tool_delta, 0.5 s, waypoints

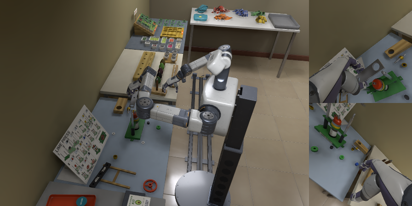R 151 1142 1620, 0 100 5, -100 0 5, 81, tips 15 -1 124, 24 95 125, 6 95 125, -10 40 66, -21 39 59. L -121 1021 1385, -1 100 -6, 99 1 -10, 28, tips 16 -24 124, 25 -67 126, 8 -67 126, -10 -43 56, -22 -42 51. Base. Camera 2088, 1 62 79, 100 -2 0

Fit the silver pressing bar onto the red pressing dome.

R500500500500500500499t500500500i500501500m500501500r500500500l501500500 L503501572503488505485t506459481i496521492m497522490r500500500l501500500 B500500500
